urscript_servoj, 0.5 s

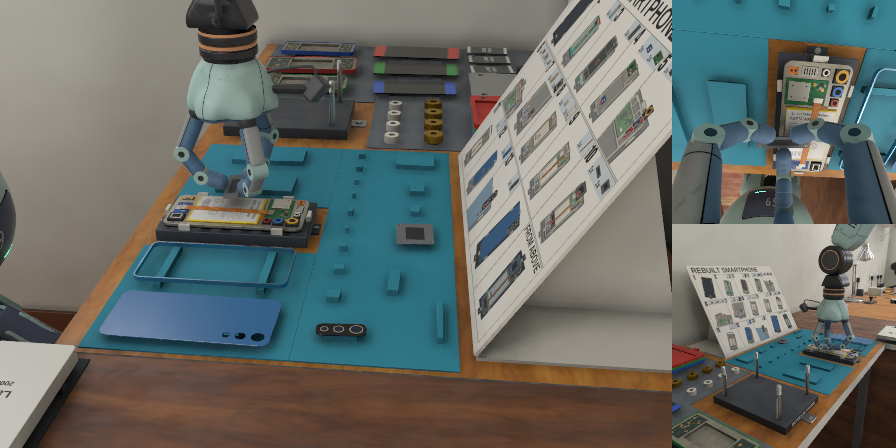R joints 2 13 125 0 30 113, 359 -17 32, 0 -1 -100, -42 -91 0, 21, tips 0 -19 132, 15 8 132, -17 9 133. Torso joints 155. Base. Camera 559 -768 399, -11 87 -47, 99 12 0
servoj([0.0411, 0.2321, 2.1890, 0.0031, 0.5181, 1.9636])
rq_move(218)
set_thumb([0.000, -0.019, 0.132])
set_index([0.015, 0.008, 0.132])
set_middle([-0.017, 0.009, 0.133])
set_torso([0.155])
set_base([0.000, 0.000, 0.0000])

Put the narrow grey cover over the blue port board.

servoj([0.1312, 0.1663, 2.3459, 0.0336, 0.4315, 1.9230])
rq_move(224)
set_thumb([0.000, -0.018, 0.131])
set_index([0.014, 0.008, 0.132])
set_middle([-0.014, 0.008, 0.131])
